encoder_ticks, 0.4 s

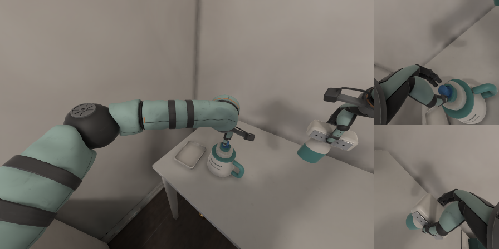R joints 145 105 -111 125 -138 113 -134, 448 -386 295, -1 -1 -100, 75 -66 0, 51, tips 12 8 104, 17 71 105, 4 71 105. L joints 111 20 -79 79 89 -76 84, 543 -156 172, -2 -3 -100, -88 47 0, 29, tips 12 -19 105, 20 -61 105, 6 -61 105. Torso joints 174. Base. Head 0 26. Camera 201 -3 521, 78 0 -62, 0 -100 0
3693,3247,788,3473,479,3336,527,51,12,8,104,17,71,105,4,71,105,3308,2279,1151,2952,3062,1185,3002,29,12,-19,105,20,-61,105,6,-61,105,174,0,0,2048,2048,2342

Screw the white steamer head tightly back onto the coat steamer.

3654,3107,818,3457,521,3322,669,36,16,54,87,17,40,98,4,53,101,3266,2378,1187,3059,3018,1242,3111,78,12,7,104,19,-84,105,6,-86,105,174,0,0,2048,2048,2342
